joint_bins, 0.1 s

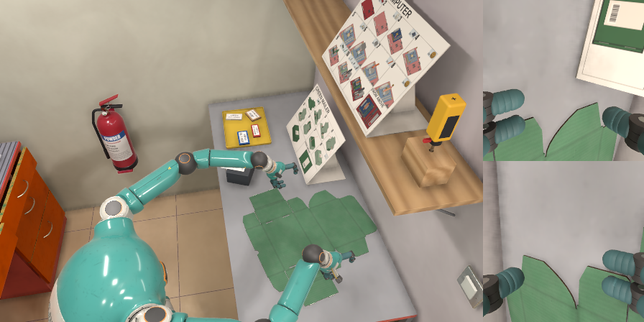R joints 102 59 -59 70 -120 67 43, 777 -279 80, 61 -6 -79, -79 8 -61, 60, tips 0 -39 138, 12 38 139, -12 38 139. L joints 121 46 -91 49 -93 50 30, 827 184 86, 62 -5 -79, 78 -8 62, 60, tips 0 39 137, 12 -38 138, -12 -38 138. Torso joints 353. Base. Camera 191 -745 1404, 27 63 -73, 89 -45 -5

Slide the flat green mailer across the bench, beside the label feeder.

126 127 128 125 127 125 127 122 128 128 128 128 128 128 128 128 128 126 126 127 127 127 126 129 121 128 128 128 128 128 128 128 128 128 128 128 128 128
